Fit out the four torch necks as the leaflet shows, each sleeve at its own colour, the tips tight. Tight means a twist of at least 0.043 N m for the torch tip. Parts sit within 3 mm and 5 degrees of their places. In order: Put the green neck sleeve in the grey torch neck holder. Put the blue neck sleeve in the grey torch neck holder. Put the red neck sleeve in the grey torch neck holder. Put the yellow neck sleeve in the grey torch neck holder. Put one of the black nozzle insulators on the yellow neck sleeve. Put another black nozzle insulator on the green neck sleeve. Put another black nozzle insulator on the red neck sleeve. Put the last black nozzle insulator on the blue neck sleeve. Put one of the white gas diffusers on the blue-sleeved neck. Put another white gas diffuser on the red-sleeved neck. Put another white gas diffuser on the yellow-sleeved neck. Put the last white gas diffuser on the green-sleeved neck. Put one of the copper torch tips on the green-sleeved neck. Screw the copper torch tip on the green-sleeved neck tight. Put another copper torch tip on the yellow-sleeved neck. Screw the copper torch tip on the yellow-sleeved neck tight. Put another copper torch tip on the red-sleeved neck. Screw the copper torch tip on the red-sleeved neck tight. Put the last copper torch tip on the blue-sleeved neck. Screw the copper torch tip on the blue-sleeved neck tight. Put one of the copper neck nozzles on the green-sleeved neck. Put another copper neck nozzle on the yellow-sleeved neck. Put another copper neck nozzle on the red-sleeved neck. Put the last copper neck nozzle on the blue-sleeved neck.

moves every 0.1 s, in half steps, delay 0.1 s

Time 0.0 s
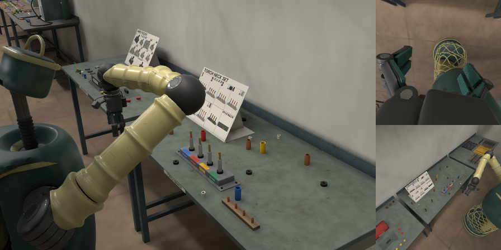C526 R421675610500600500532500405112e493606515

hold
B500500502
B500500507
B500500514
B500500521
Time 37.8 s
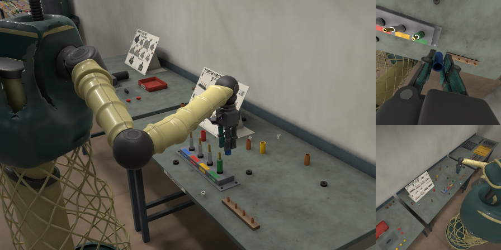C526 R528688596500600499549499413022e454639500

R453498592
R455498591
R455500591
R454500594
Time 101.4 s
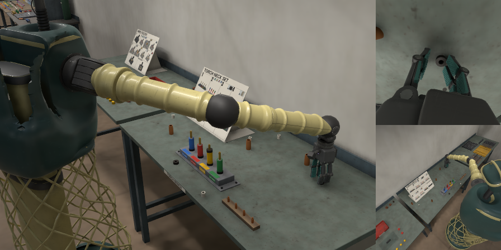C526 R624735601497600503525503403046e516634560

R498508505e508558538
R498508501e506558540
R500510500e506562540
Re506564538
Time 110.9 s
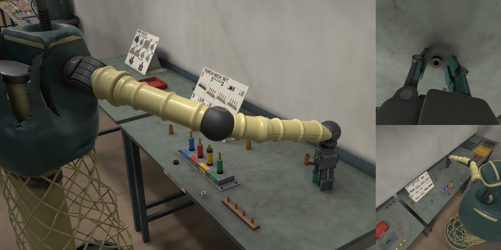C526 R624738593499600502522502403047e513644555

hold
R496498506
B500500499
R496498506 B501500497
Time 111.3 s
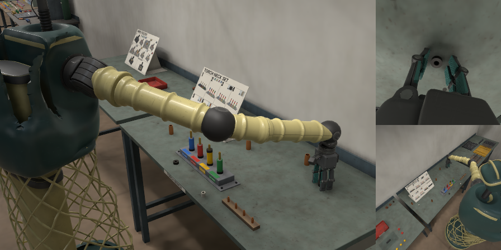C526 R624738594499600502522502403048e513643554

R494498507 B502500495
R495498510500498500500 B503500493
R495498517 B503500491
R495498521500498500500 B503500490
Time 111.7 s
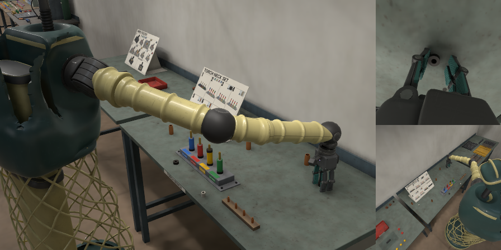C526 R624738591499600502522502402047e512643552

R496498525 B504500488
R497498533500496500500 B505500486
R498498539 B506500485
R500498545501496502500 B506500484
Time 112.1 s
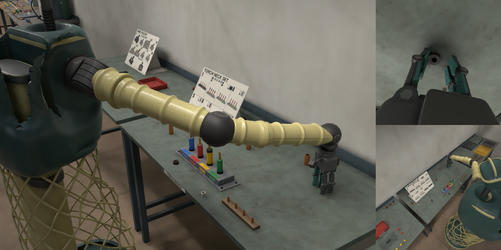C526 R623738588499600502521502402047e511643548

R499498549501494502500 B506500483
R499498554500494500500 B507500481
R500498558500494500500 B508500480
R501500561500492500500 B508500479
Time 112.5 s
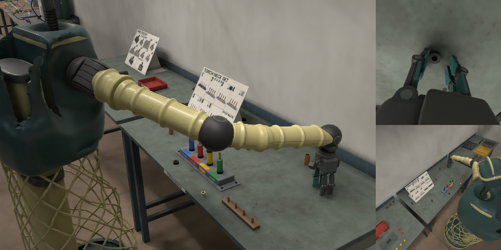C526 R622738585499600502519502402048e510645546

R503500567500492500500 B508500478
R502500568500492500500e528550569 B508500478
R501500572500492500500 B508500477
R504500573500492500500 B508500476
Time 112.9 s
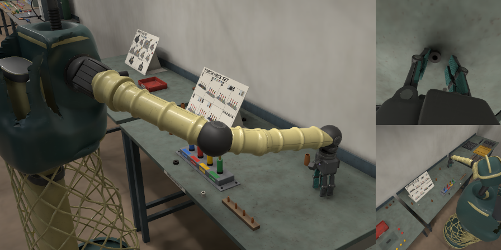C526 R622738584499600502519502402048e509649544

R504500575500492500500 B509500476
R505500577500492500500 B509500477
R505500577500490500500 B509500477
R505500577500490500500 B509500476
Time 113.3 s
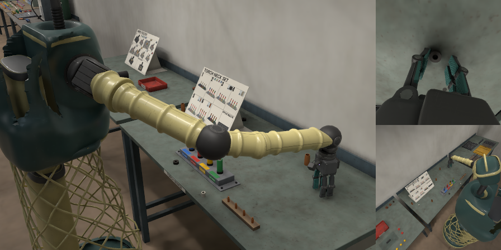C526 R621738583499600502518502402048e508653543

R504500575500492500500e527534560 B508500476
R504502575500492500500 B508500477
R504504575500490500500 B508500478
R507502572500490500500 B508500478
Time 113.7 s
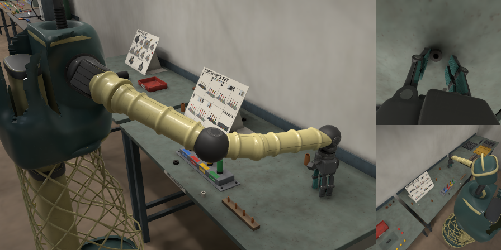C526 R621737583499600502518502402048e508657543

R507504570500492500500 B508500479
R507504566502492499500 B507500480
R507504564502492499500e519522544 B507500481
R507506559500492500500 B507500483
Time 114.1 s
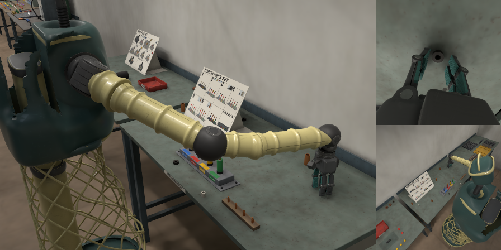C526 R621737584499600502519502402048e509659544

R508508557501492502500 B506500484
R508506550501494502500 B505500485
R506504545500494500500 B505500487
R506500545499494498500 B505500488
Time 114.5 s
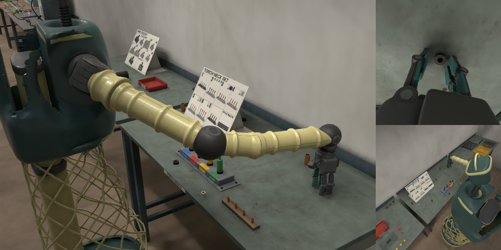C526 R622738586498600502519502402047e510662546

R504500550499494498500 B504500490
R504500545500496500500 B503500492
R503500542502496499500 B502500494
R504500535502496499500e508512516 B502500495
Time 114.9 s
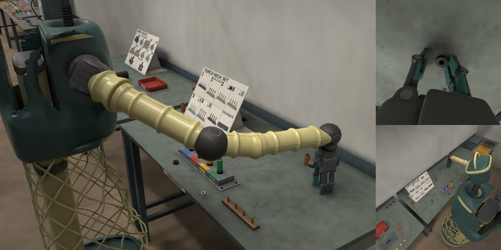C526 R623738588499600501520502402048e511662547

R503500525501496502500
R504500516
R503500514500498500500
R500500513
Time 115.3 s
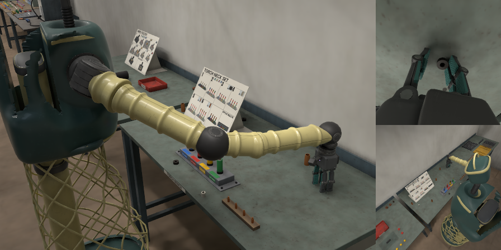C526 R624738591498600502521502402048e512663549

R500500511
hold
hold
hold
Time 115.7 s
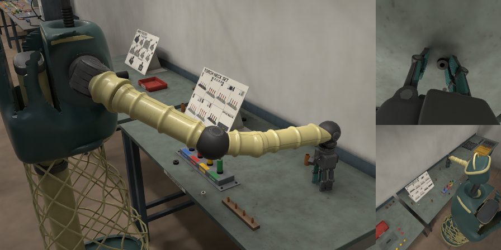C526 R624738593498600501522502402048e513664550

R500498500
R500496500
R500494500500504500500
R499492498499508498500
R498494494497512499500
R499498492497516499495
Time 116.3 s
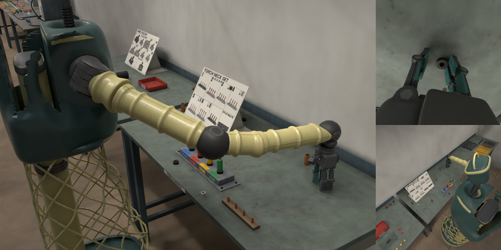C526 R624737593499600501519502402048e513663550

R501498491499516498500
R501500491500512500493
R500500494500508500500
R499500498497506499500
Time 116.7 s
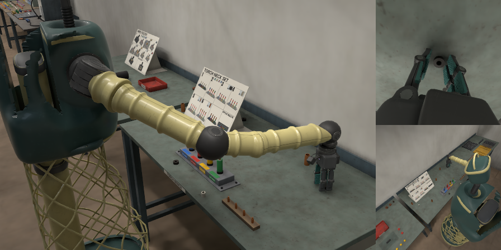C526 R624737591499600501508501400040e512663549

R498500501497504499500
R498498501500502500500
hold
hold
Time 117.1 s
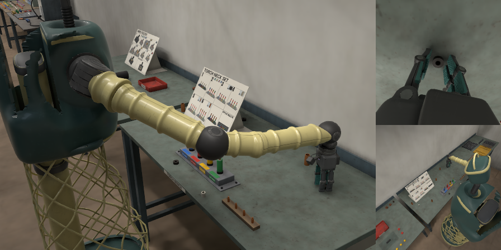C526 R624737590500600500505500400040e512663549

hold
Re503488497
R499498503e508470493
Re510462492
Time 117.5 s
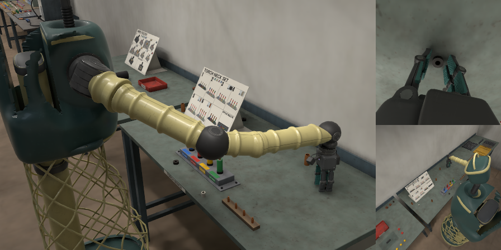C526 R624737590500600500505500400040e513662549

Re509462495
Re509462497
Re510462498
Re510464498
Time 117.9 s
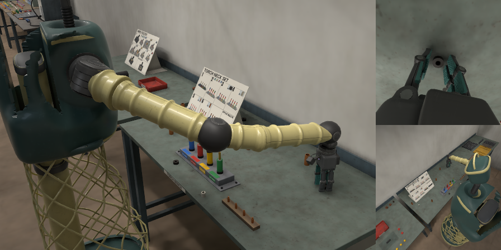C526 R624737590500600500505500400040e515653548

Re509464501
Re510464503
Re510462503
Re510464505
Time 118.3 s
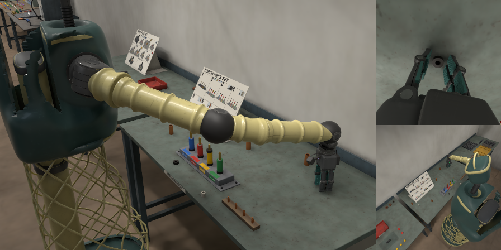C526 R624737590500600500505500400040e517645548

Re511464507
Re510464509
Re510466509
Re510466511
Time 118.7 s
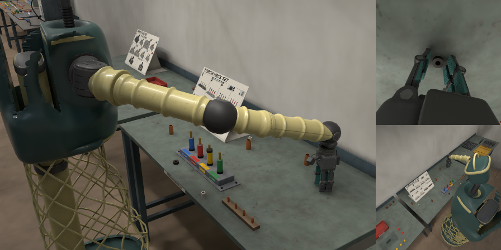C526 R624737590500600500505500400040e519638549

Re511466513
Re510464515
Re511466517
Re511466519
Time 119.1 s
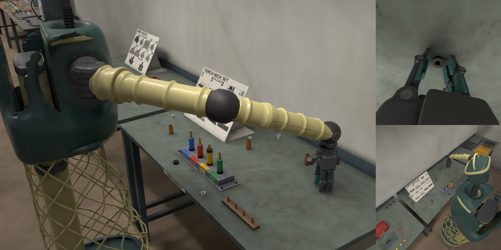C526 R624737590500600500505500400040e521630552

R498500501e510468520
Re510466522
hold
R498498501
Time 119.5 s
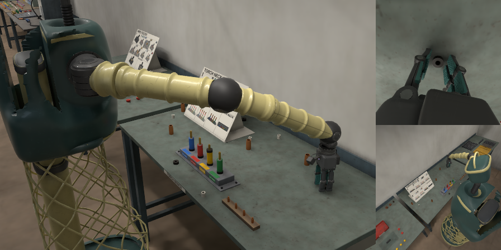C526 R624737590500600500505500400040e524622557

hold
hold
hold
hold
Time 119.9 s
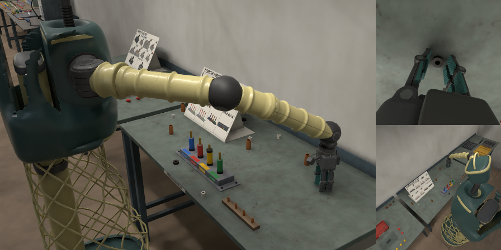C526 R624737590500600500505500400040e524622557

R499498503500500500475
hold
hold
hold
hold
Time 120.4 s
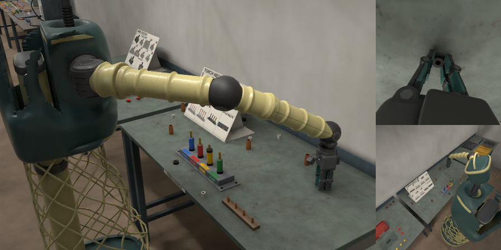C526 R624737590500600500505500400024e524622557

hold
R500490500
R500478500e499482498
R498464501
R498454501
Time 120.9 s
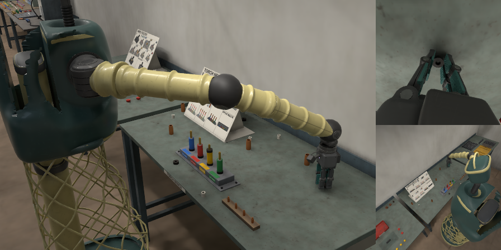C526 R624734590500600500505500400024e524620556

R498446501
R498434501
R496424501500496500500
R495416504500492500500
